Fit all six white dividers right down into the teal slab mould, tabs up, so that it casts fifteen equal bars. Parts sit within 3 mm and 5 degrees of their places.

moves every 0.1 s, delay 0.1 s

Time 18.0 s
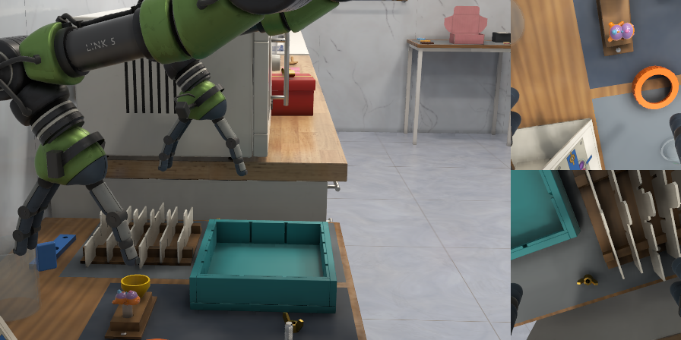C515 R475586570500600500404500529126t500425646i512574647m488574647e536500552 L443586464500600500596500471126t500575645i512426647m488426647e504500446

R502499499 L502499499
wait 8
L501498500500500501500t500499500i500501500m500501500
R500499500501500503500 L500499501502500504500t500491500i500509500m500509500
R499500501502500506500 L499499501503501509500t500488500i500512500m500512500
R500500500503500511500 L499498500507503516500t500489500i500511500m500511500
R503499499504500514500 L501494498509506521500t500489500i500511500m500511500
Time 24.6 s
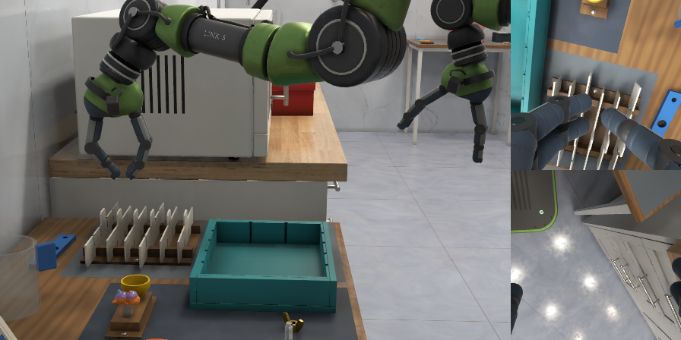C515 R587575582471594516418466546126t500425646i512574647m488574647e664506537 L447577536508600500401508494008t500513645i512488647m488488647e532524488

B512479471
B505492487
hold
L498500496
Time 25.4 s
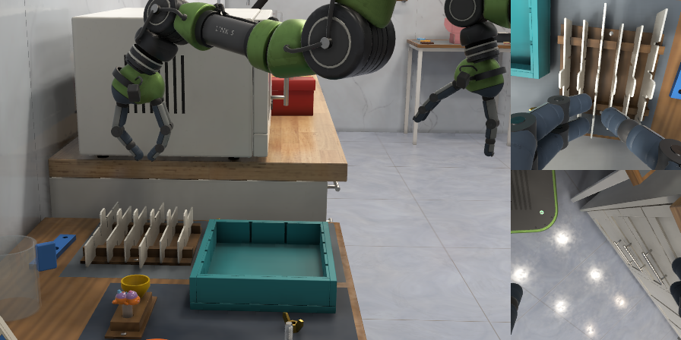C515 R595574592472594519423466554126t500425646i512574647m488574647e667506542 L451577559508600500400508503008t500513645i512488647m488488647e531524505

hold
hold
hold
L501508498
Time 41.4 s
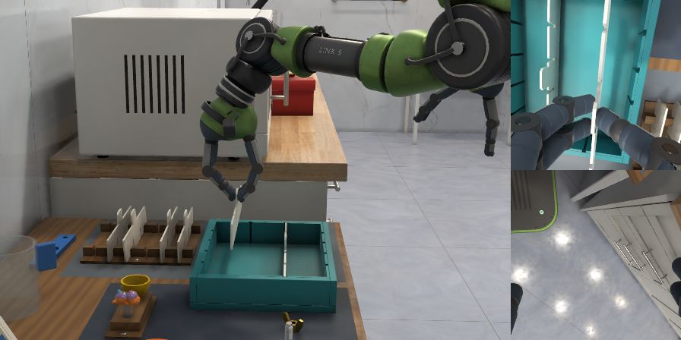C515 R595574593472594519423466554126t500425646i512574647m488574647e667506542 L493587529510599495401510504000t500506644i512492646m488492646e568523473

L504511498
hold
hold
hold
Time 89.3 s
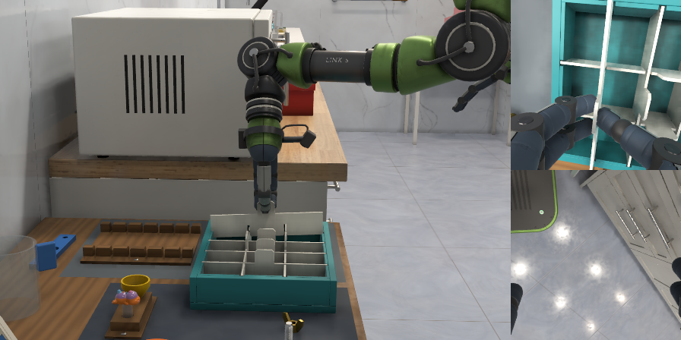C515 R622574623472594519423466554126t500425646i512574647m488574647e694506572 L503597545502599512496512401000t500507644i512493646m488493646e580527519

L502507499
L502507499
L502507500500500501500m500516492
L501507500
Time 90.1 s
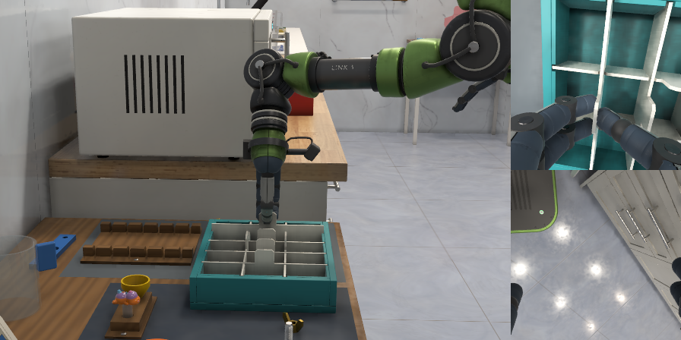C515 R622574623472594519423466554126t500425646i512574647m488574647e694506572 L504602544499599512496512401000t500507644i512493646m488493646e581526518

L500507500
L501507500
L501507500
hold
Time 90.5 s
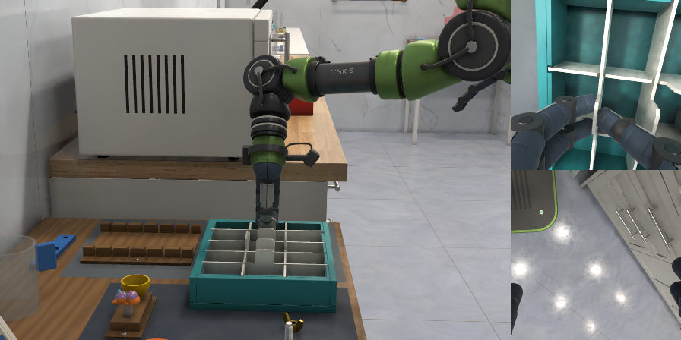C515 R622574623472594519423466554126t500425646i512574647m488574647e694506572 L504604545499599512496512401000t500507644i512493646m488493646e580527519

hold
L500500500
hold
hold
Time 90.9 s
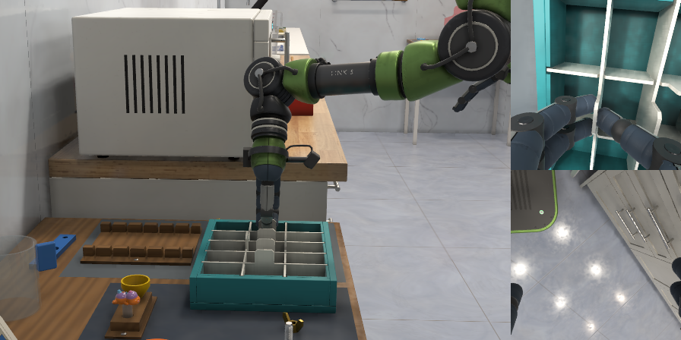C515 R622574623472594519423466554126t500425646i512574647m488574647e694506572 L504605545499599512496512401000t500507644i512493646m488493646e580527519

hold
hold
hold
L501499499t500491496i500509496m500509496
Lt500499500i500501500m500501500
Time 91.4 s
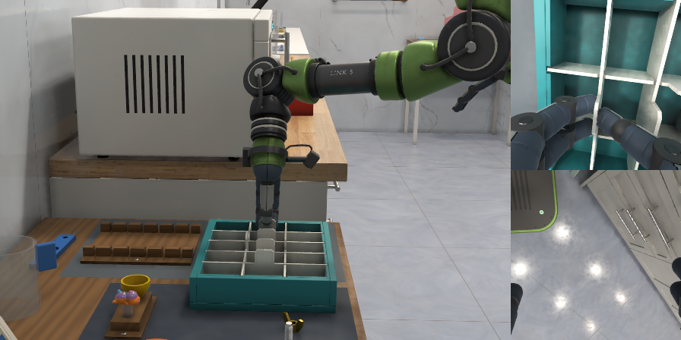C515 R622574623472594519423466554126t500425646i512574647m488574647e694506572 L504605545499599512496512401000t500507644i512493646m488493646e580527519

L501497499t500501500i500499500m500499500
L500495500t500502500i500497500m500497500
L500490500t500503499i500497499m500497499
L500484500t500507500i500492500m500492500
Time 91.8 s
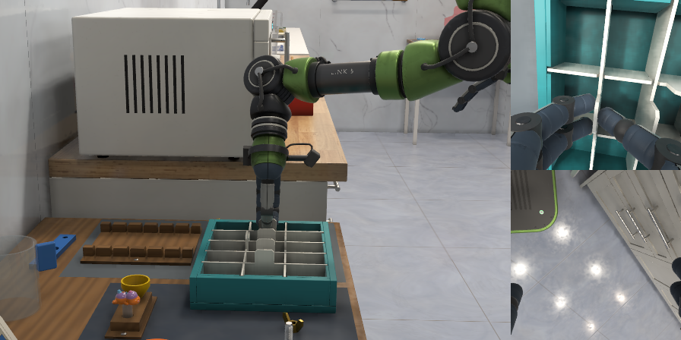C515 R622574623472594519423466554126t500425646i512574647m488574647e694506572 L504604544499599512496512401002t500510645i512491647m488491647e581527518

L501474500t500511500i500489500m500489500
L501464499t500509501
L502454496
L504450491
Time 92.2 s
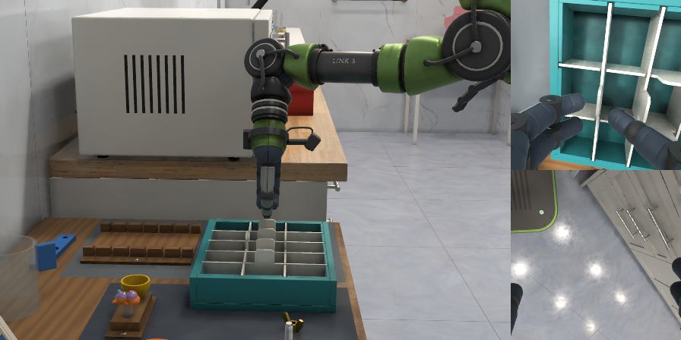C515 R622574623472594519423466554126t500425646i512574647m488574647e694506572 L504593544499599512496512401023t500521645i512480646m488480646e582526518

L509458482
L512472474500500500500
L512486474
L510496478
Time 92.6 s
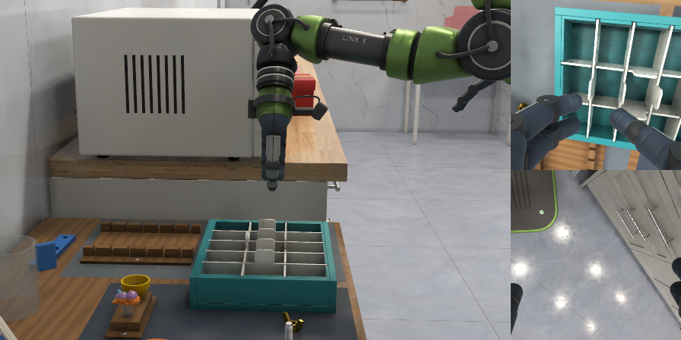C515 R622574623472594519423466554126t500425646i512574647m488574647e694506572 L507583539499599512496512401024t500521645i512480646m488480646e586526516

L506500487
hold
L501500498
hold
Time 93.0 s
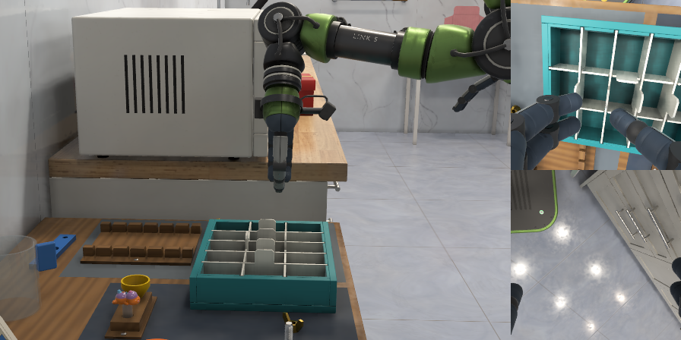C515 R622574623472594519423466554126t500425646i512574647m488574647e694506572 L509582534499599512496512401024t500521645i512480646m488480646e591525515

hold
hold
hold
hold
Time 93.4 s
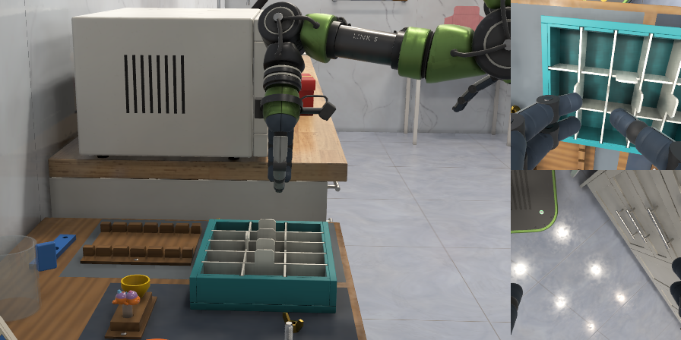C515 R622574623472594519423466554126t500425646i512574647m488574647e694506572 L509582534499599512496512401024t500521645i512480646m488480646e591525515

hold
hold
hold
hold
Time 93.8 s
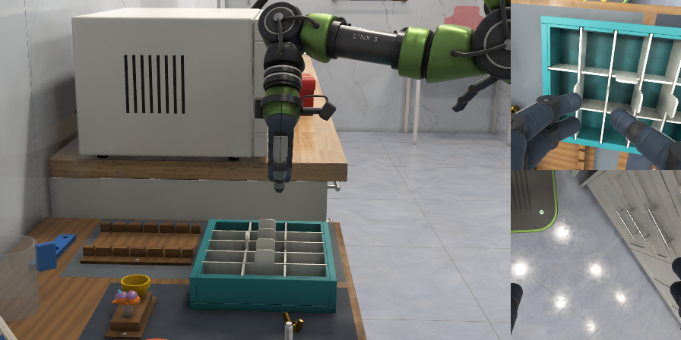C515 R622574623472594519423466554126t500425646i512574647m488574647e694506572 L509582534499599512496512401024t500521645i512480646m488480646e591525515

done
